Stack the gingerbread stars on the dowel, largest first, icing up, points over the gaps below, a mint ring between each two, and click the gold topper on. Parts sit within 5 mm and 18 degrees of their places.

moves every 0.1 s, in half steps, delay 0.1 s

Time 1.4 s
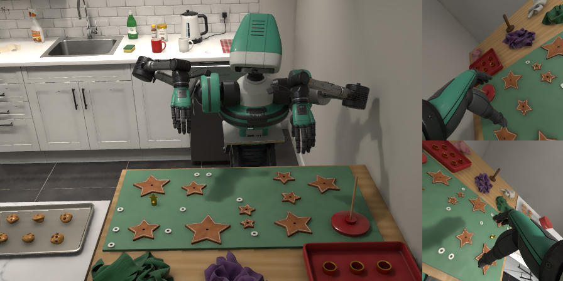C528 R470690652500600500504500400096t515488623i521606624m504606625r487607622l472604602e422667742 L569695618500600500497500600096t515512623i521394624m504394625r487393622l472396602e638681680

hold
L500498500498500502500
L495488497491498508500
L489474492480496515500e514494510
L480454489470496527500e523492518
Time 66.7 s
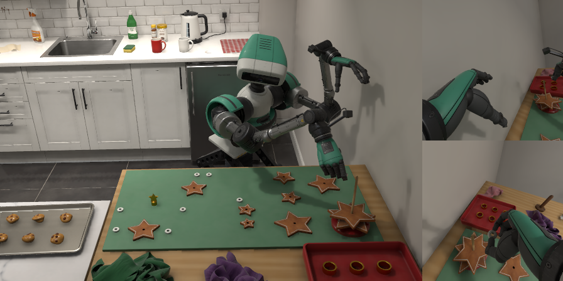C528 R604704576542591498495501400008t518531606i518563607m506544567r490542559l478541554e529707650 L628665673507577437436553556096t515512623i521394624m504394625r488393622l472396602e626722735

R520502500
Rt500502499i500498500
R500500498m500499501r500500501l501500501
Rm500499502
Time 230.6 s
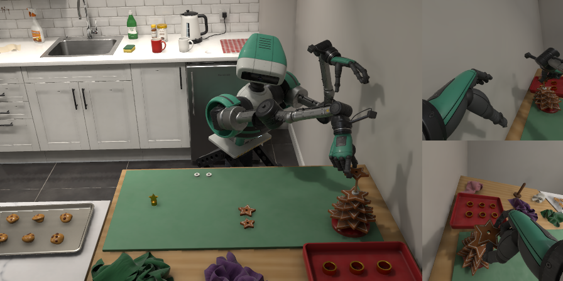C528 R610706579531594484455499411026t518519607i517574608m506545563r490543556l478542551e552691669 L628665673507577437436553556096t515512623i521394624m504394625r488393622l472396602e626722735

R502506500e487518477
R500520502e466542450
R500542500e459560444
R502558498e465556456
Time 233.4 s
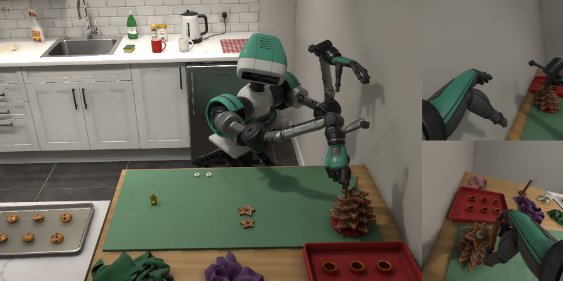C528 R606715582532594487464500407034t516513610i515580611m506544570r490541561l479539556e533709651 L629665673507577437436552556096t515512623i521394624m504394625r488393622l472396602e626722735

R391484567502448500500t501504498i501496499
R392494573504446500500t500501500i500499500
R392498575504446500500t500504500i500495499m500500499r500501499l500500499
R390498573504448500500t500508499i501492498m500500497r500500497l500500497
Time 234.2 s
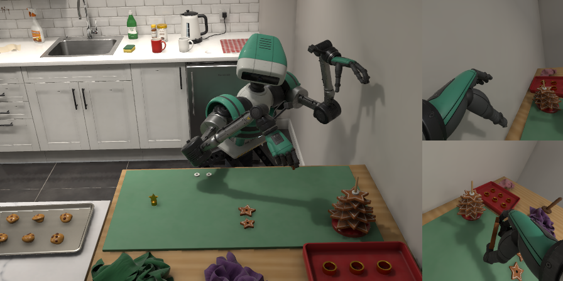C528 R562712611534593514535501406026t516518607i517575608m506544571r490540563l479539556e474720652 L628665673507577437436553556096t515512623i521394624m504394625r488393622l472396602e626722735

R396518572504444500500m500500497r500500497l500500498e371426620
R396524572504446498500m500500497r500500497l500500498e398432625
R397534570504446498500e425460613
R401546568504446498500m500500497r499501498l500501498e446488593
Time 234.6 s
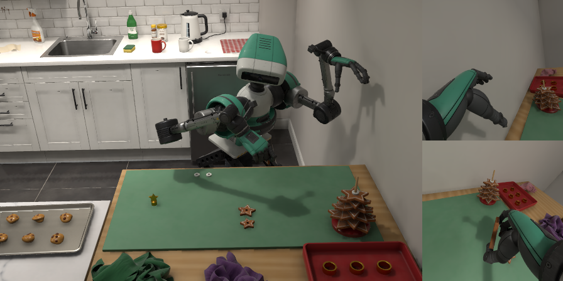C528 R539716627526593527568502427026t517519607i517575608m506544567r491540559l479539554e447707675 L628665673507577437436553556096t515512623i521394624m504394625r488393622l472396602e626722735

R405558563504446498500
R407564563504446498500
R411570563504446500500m500501498r500501499l500501499
R412574560504446500500
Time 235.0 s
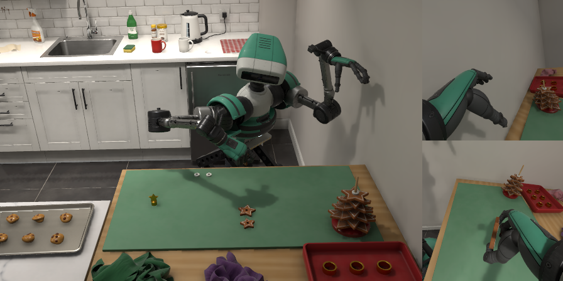C528 R519727641515592537591502458026t517519607i517575608m506544564r490541557l479540552e438707693 L628665673507577437436553556096t515512623i521394624m504394625r488393622l472396602e626722735

R412574560502446500500
R411570563502446498500r500502499
R413566562502448500500
R418558560504452500500
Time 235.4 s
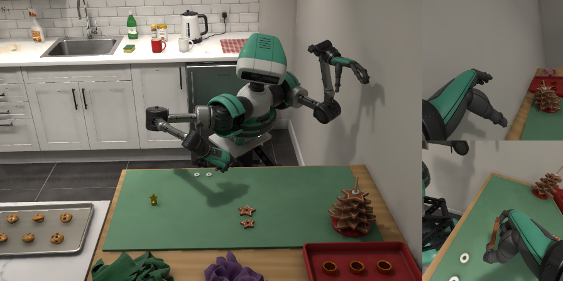C528 R500743654501591541600501495027t517519607i517575608m506545562r490542556l478541551e434709704 L628665673507577437436552556096t515512623i521394624m504394625r488393622l472396602e626722735

R435544548502462500500
R455528531502474500500
R478514515
R493504505
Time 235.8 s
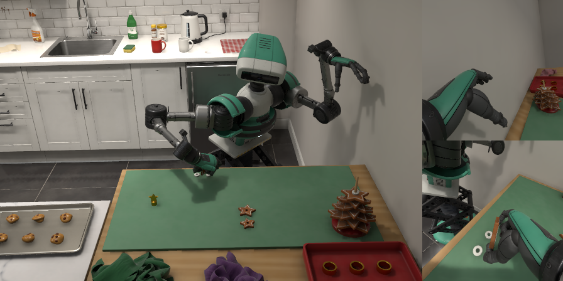C528 R486752664491591541597500522027t517519607i517575608m506545562r490543556l478541551e433710710 L628665673507577437436553556096t515512623i521394624m504394625r488393622l472396602e626722735

R498500502500498500500e500508500
hold
R500500500
hold
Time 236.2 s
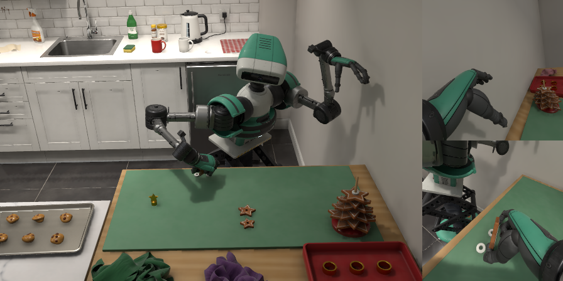C528 R485753664490591541597500525027t517519607i517575608m506545562r490543556l478541551e433711711 L628665673507577437436552556096t515512623i521394624m504394625r488393622l472396602e626722735

hold
R508508503
R519516508t500509497i501491497l500501500
R523526509500500502500t500507498i501492498
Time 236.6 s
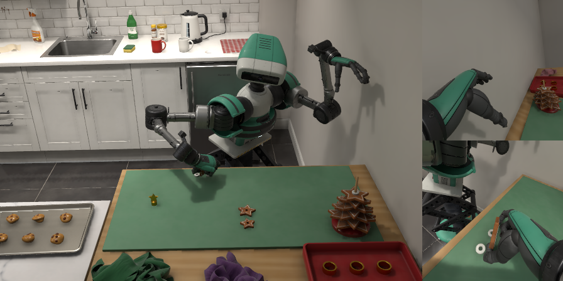C528 R486754665490591541597499525027t517519607i517575608m506545562r490543556l478541551e433711711 L628665673507577437436553556096t515512623i521394624m504394625r488393622l472396602e626722735

R521536508i501493499
R513534505t499506499i500493499
R504526502t499506499i501493499
R500516500t499506498
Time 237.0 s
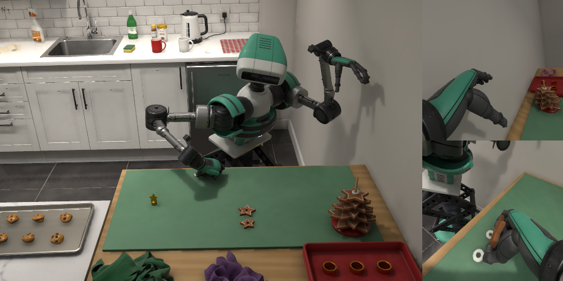C528 R489759666489591541597500524029t517517607i516577608m506545562r490543556l478542551e433711710 L628665673507577437436553556096t515512623i521394624m504394625r488393622l472396602e626722735

R498508500i501493499
Rt498505499i500494500m500500501
Rr500500501l501499501
hold
Rt499505499m500500501
hold
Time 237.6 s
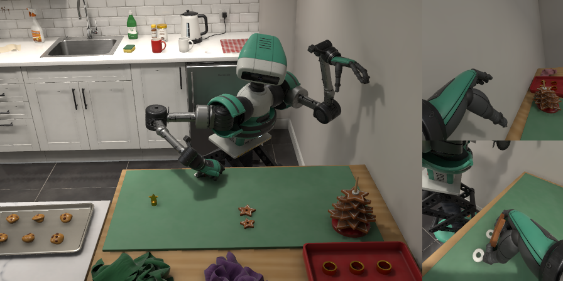C528 R490760666490591541597500524028t517518607i516577607m506545564r490543557l479541552e433711710 L628665673507577437436553556096t515512623i521394624m504394625r488393622l472396602e626722735

hold
R498490500
R494472501
R488462503
R482464504
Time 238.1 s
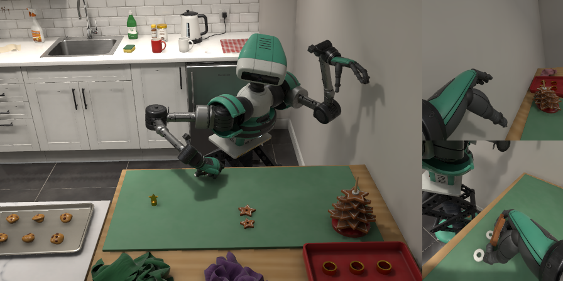C528 R489757666489591541597500525029t516518607i516577608m506545564r490543557l479541552e433711710 L628665673507577437436552556096t515512623i521394624m504394625r488393622l472396602e626722735

R486478504
hold
hold
R500500500
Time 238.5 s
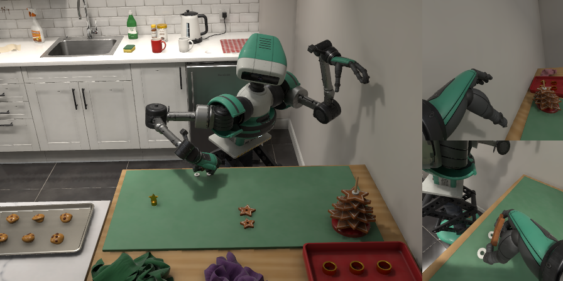C528 R487753667489591541597500525029t516518607i516577609m506545564r490543557l479541552e433710712 L628665673507577437436553556096t515512623i521394624m504394625r488393622l472396602e626722735

hold
hold
R506508501
R512518503
R515528504
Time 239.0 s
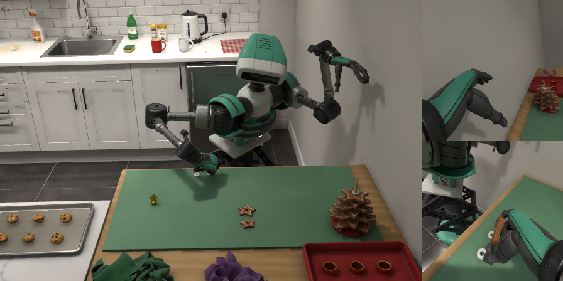C528 R487754667489591541597500524029t516518607i516577609m506545564r490543557l479541552e433710712 L628665673507577437436553556096t515512623i521394624m504394625r488393622l472396602e626722735

R513534505
R508530503
R502520502
hold
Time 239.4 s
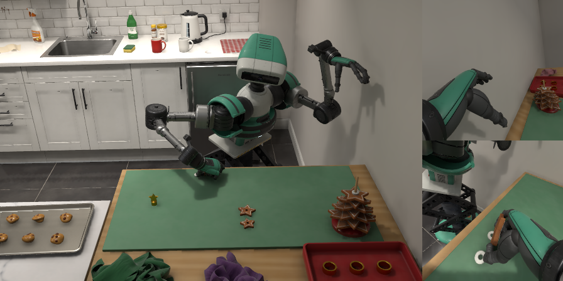C528 R490760668489591541597500525028t517518606i516577608m506545564r490543557l479541552e433711711 L628665673507577437436553556096t515512623i521394624m504394625r488393622l472396602e626722735

R498508500
hold
hold
hold
R498502500
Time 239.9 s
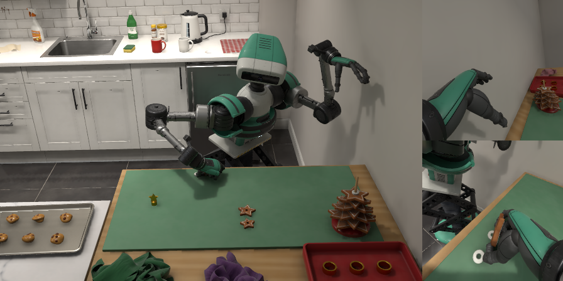C528 R490760668490591541597500525028t517518606i516577607m506545564r490543557l479541552e433711711 L628665673507577437436553556096t515512623i521394624m504394625r488393622l472396602e626722735

R498500500
R500500500
hold
hold
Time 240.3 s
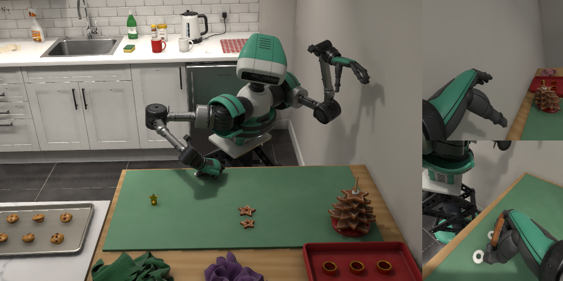C528 R490760668490591541597500525028t517518607i516577608m506545564r490543557l479541552e433711711 L628665673507577437436553556096t515512623i521394624m504394625r488393622l472396602e626722735

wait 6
R498498500
R500488498500502500500
R506474495500504500500
R524462481500512500500t499504499i501493498e500506486
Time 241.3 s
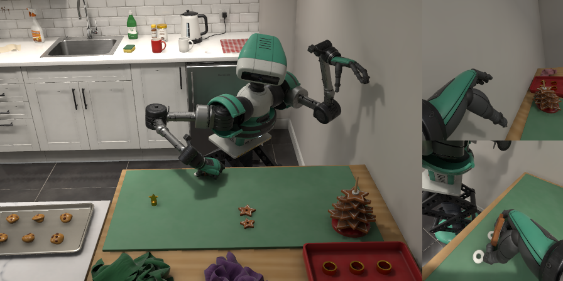C528 R490759667490591541597500524028t516518607i516577609m506545564r490543557l479541552e433711711 L628665673507577437436553556096t515512623i521394624m504394625r488393622l472396602e626722735

R544458465500520500500
R568458446500530500500
R585458432500538500500
R592456425500542498500
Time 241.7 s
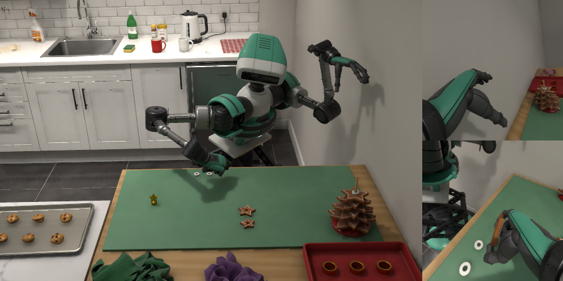C528 R499750661495591542599500511028t516518607i516577608m506545564r490543557l479541552e434711705 L628665673507577437436553556096t515512623i521394624m504394625r488393622l472396602e626722735

R592454427500544498500
R592454427500544498500
R592454427498544498500
R594454425498544500500
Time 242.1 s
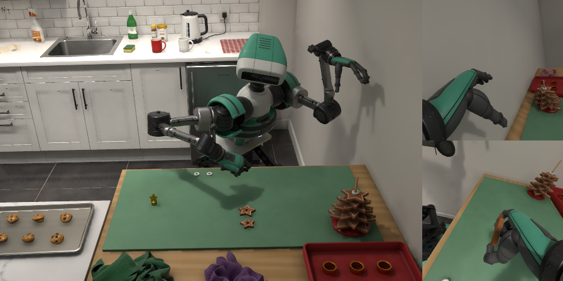C528 R518741645508590542598500480028t516518607i516577608m506545564r490543557l479541552e438710691 L628665673507577437436553556096t515512623i521394624m504394625r488393622l472396602e626722735

R594454425498544500500
R594454427500544498500
R594454429498544498500
R594454427498544498500
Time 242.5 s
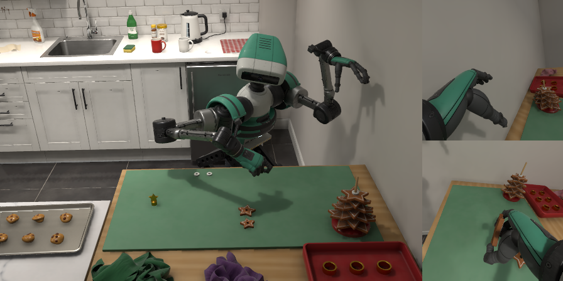C528 R539732630520590538587501451028t515518607i516577608m506545564r490543557l479541552e447711675 L628665673507577437436553556096t515512623i521394624m504394625r488393622l472396602e626722735

R594454427498544498500
R594454427498544500500
R594454427498544500500e602516428
R594454429498544500500
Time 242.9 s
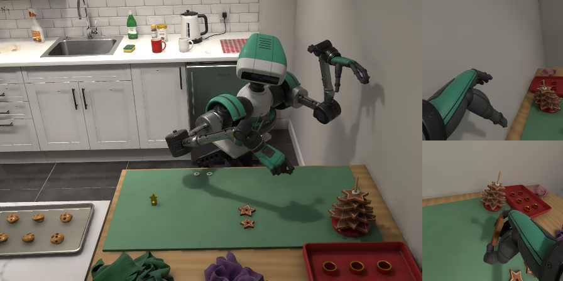C528 R559722614531590530568501427028t515518607i516577608m506545564r490543557l479541552e464717658 L628665673507577437436553556096t515512623i521394624m504394625r488393622l472396602e626722735

R594452429498544500500
R594454429498544500500
R594454427496546500500
R596458426496546500500
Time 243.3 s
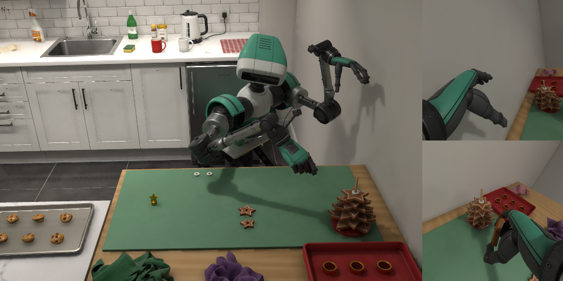C528 R579712599538590519543501410028t515518607i516577608m506545564r490543557l479541552e488716647 L628665673507577437436553556096t515512623i521394624m504394625r488393622l472396602e626722735

R596460428498544500500
R591472433498542500500
R581486438496538500500
R557496455496528502500
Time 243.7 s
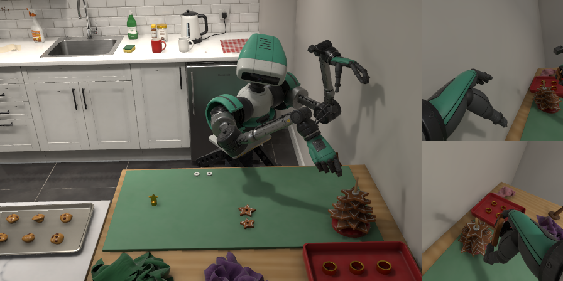C528 R600705583542590507513502401028t515518607i516577608m506545564r490543557l479541552e517706647 L628665673507577437436553556096t515512623i521394624m504394625r488393622l472396602e626722735

R535500472496518502500
R514500484496510500500
hold
hold
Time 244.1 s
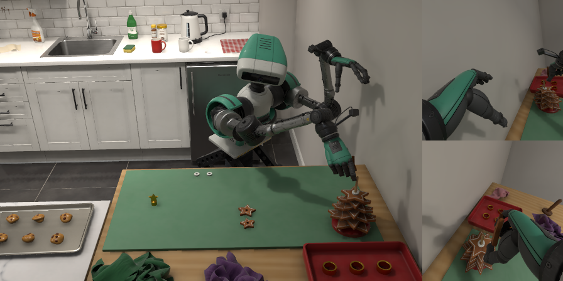C528 R609704577542591500499501400028t515518607i516577608m506545564r490543557l479541552e532700652 L628665673507577437436552556096t515512623i521394624m504394625r488393622l472396602e626722735

hold
hold
R493498505
R479498510
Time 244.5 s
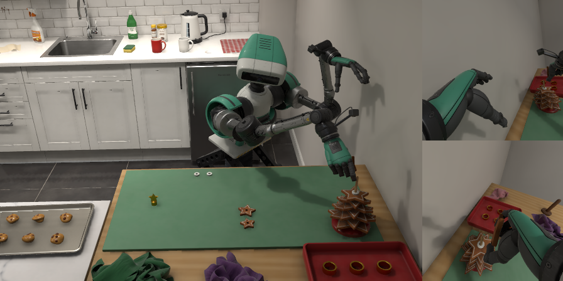C528 R609704576542591499499500400028t515518607i516577608m506545564r490543557l479541552e532700652 L628665673507577437436552556096t515512623i521394624m504394625r488393622l472396602e626722735

R460498519e437518479
R441498529
R424502539502498500500
R415512544502494500500
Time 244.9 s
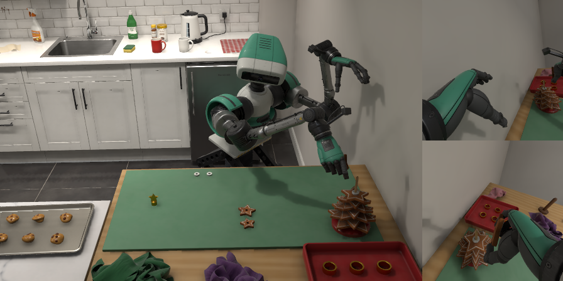C528 R601704580542591499498499400028t515518607i516577608m506545564r490543557l479541552e520704648 L628665673507577436436553556096t515512623i521394624m504394625r488393622l472396602e626722735

R417528546500488502500
R421544547500482502500
R429560544502476504500e389534513
R436570542502472504500
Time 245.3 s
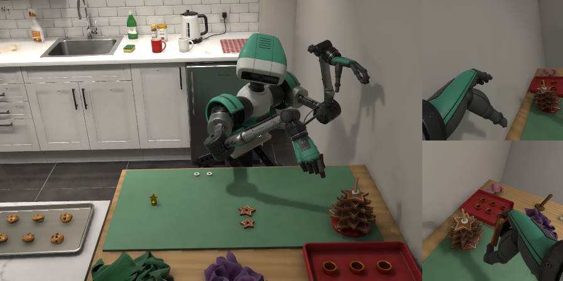C528 R584710589542591501505499400028t515518607i516577608m506545564r490543557l479541552e498713646 L628665673507577437436552556096t515512623i521394624m504394625r488393622l472396602e626722735

R440576539502472504500
R442576539500472504500
R444576537499472506500
R448578536497472510500
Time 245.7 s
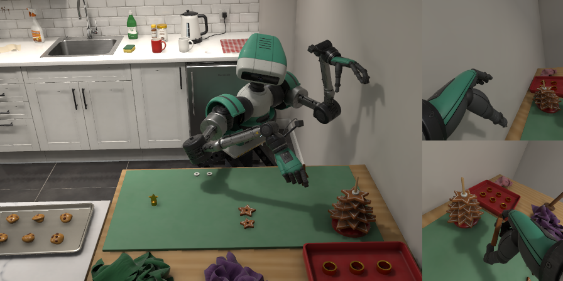C528 R571725598538592509524499403028t515518607i516577608m506545564r490543557l479541552e476718651 L628665673507577437436552556096t515512623i521394624m504394625r488393622l472396602e626722735

R457576531496476519500
R467572524493482525500
R480562516489490529500
R489552509486494534500t501504499i501493497
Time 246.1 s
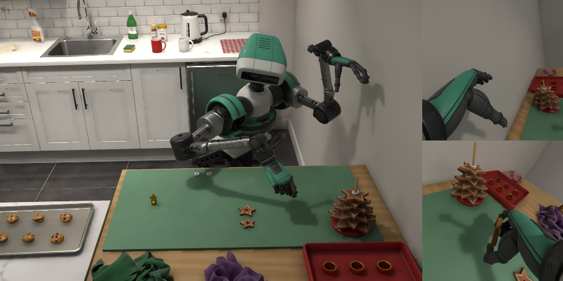C528 R561742604525596511540499409028t515518607i516577608m506545564r490543557l479541552e465718658 L628665673507577437436553556096t515512623i521394624m504394625r488393622l472396602e626722735

R496542504486498536500
R500536502486500534500
R502532502484500532500
R502528502484500532500
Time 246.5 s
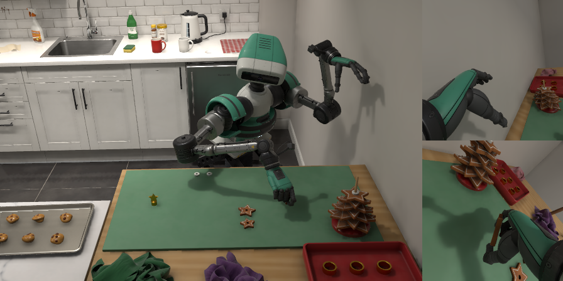C528 R559752605501600501543500410029t517518607i516577608m506545564r490543557l479541552e468721655 L628665673507577437436553556096t515512623i521394624m504394625r488393622l472396602e626722735

R502520502485500530500
R502514502487500528500
R502510500487500528500
R502508500487500528500e533504486
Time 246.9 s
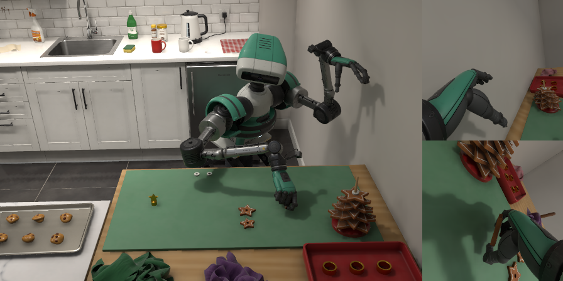C528 R558756605479597490543500410029t517518607i516577608m506545564r490543557l479541552e475723652 L628665673507577437436553556096t515512623i521394624m504394625r488393622l472396602e626722735

R502508502487500528500e533500486
R500506502489500527500
R500506502489500525500
R502506500489500523500
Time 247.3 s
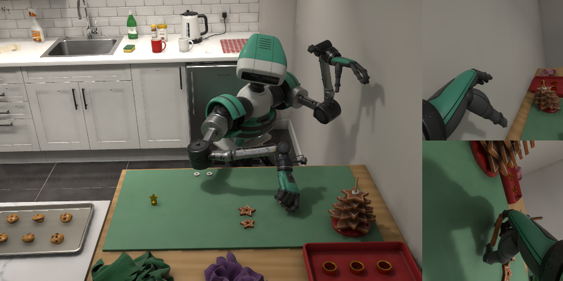C528 R558758605460590481543500410029t517518607i516577608m506545564r490543557l479541552e482724649 L628665673507577437436552556096t515512623i521394624m504394625r488393622l472396602e626722735

R500506500492500517500
R500504502495500511500
R500500502497500506500
hold
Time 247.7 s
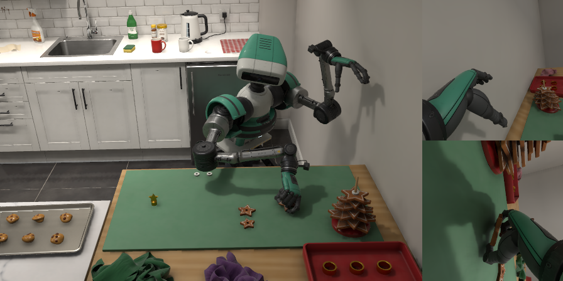C528 R557759604449583476543500410029t517518607i516577608m506545564r490543557l479541552e487725648 L628665673507577437436552556096t515512623i521394624m504394625r488393622l472396602e626722735

hold
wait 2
R500502500
R500506500t499503500i501495499
Rt499501500i500498500
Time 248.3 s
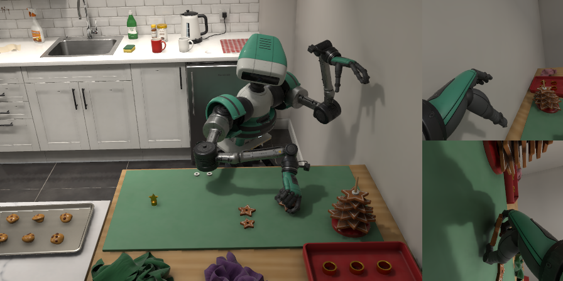C528 R557759604448582475543500410029t516518607i516577608m506545564r490543557l479541552e487725648 L628665673507577437436553556096t515512623i521394624m504394625r488393622l472396602e626722735

Rt501499500i500501500
Rt501499500i500501500
Rt501498501i500502502
Rt500497502i499502503
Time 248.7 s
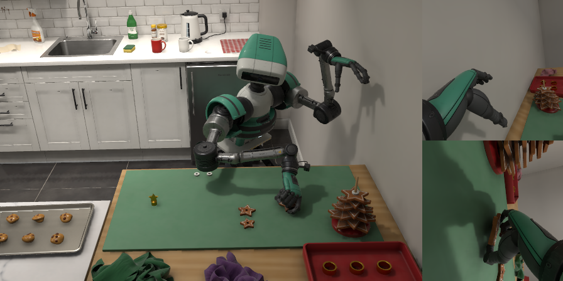C528 R558759604448582475543500410030t516517607i516579608m506545564r490543557l479541552e487725648 L628665673507577437436553556096t515512623i521394624m504394625r488393622l472396602e626722735

Rt500493508i499506509m500500502r500499501l500500501
Rt499490511i499506511m500499505r500498503l500499502
Rt499490510i500508510m500500506r500499503l500498505
Rt500491505i501510506m500500506r500497504
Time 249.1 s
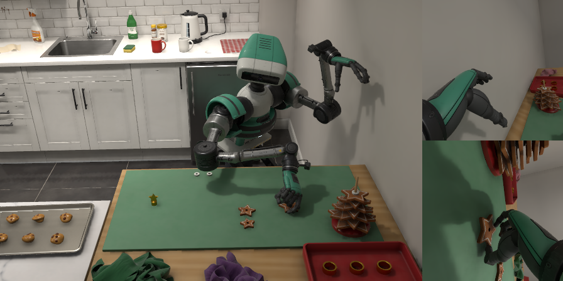C528 R558758605449582474543499410034t513514615i515581617m506544568r490541559l478540553e488725648 L628665674507577436436553556096t515512623i521394624m504394625r488393622l472396602e626722735

Rt501491503i501511504m500499505r500499505l500500503
Rt501493500i501512502r500500504l501500502
Rt502494500i501512501r500501503
Rt504496499i502512500m500500501r500500502l500500502
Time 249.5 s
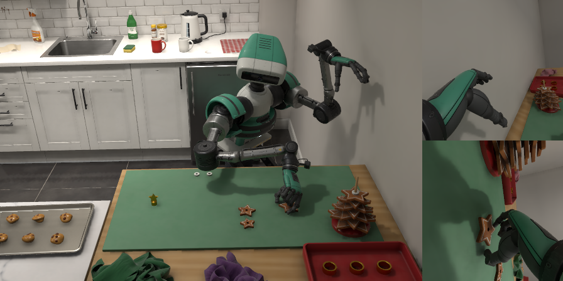C528 R558757605449582474543498410041t512507618i514582621m506543573r490540564l479539558e488725648 L628665674507577436436553556096t515512623i521394624m504394625r488393622l472396602e626722735

hold
Rt505498499i503510499l500500501
Rt505499499
Rt505500500
